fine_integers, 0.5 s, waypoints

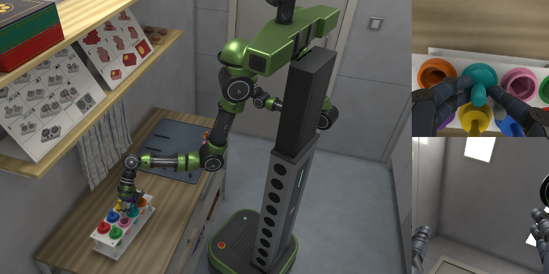R 304 -221 1352, 19 -1 98, -98 1 20, 126, tips 0 -75 146, 12 74 147, -12 74 147. L 352 592 904, -5 -1 -100, -26 97 1, 21, tips 0 20 145, 12 -19 147, -12 -18 146. Base. Camera -518 1155 2122, 48 -61 -63, -78 -63 1
30362,-22093,135187,1584,1495,15571,12610,0,-7490,14556,1151,7366,14673,-1152,7366,14673,35213,59158,90418,4014,-30634,-2,2090,0,1983,14546,1152,-1855,14666,-1151,-1778,14630,0,0,0

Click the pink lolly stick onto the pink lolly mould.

30365,-22097,135157,1586,1483,15572,12610,0,-7483,14560,1151,7361,14675,-1152,7361,14675,35268,59072,92013,4011,-30634,-5,2158,0,2005,14579,1151,-1812,14702,-1152,-1790,14653,-4,-4,0
